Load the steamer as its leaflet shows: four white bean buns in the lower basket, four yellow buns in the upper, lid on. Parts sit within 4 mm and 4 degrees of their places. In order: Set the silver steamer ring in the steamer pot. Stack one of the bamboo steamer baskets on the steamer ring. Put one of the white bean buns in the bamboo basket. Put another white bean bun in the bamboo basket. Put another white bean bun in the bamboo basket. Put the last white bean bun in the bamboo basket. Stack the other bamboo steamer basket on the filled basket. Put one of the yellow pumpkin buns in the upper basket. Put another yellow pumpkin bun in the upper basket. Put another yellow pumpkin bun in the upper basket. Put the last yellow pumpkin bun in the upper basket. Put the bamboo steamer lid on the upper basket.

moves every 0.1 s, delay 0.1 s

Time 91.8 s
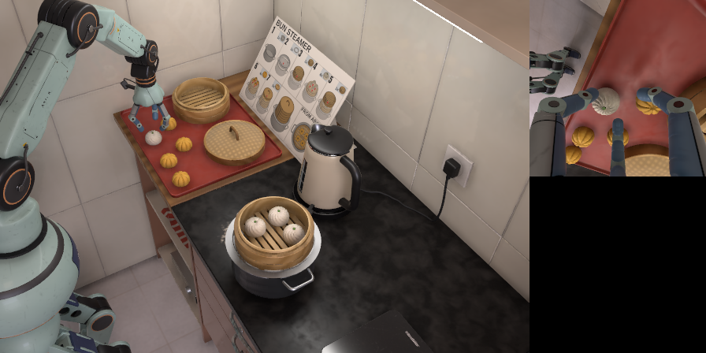C544 R408779591500600496586502551061t500460647i534520647m469518646e386657531

R500514500
R500508500
hold
hold
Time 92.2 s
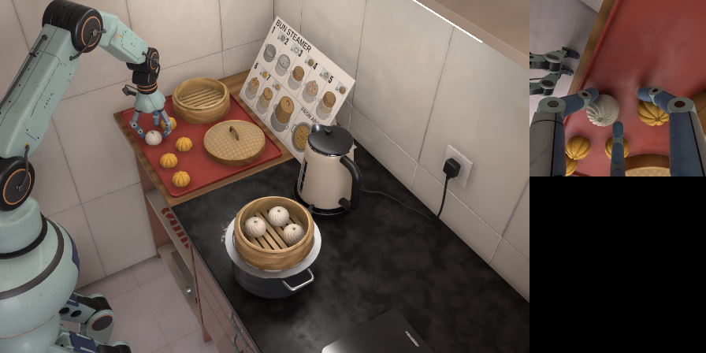C544 R408784591500600496586502551065t500460647i535520647m465520646e387661534

R499500500t500506500i495497500m505497500
R498500501t500512500i489494500m510494500
Rt500513500i489494500m510494500
Rt500512500i489493500m510494500
Rt500502499i499499499m502498499
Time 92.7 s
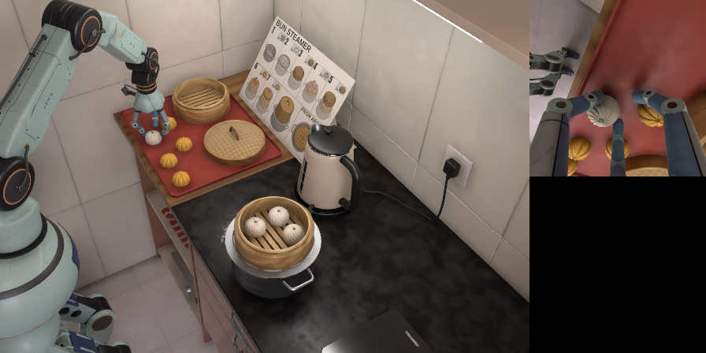C544 R407784591500600496586502551047t500469647i526515647m472517647e387661534

Rt500504498i497498498m506494497
Rt500507496i494497496m510491495
hold
R500498500t500511497i493496498m511491496
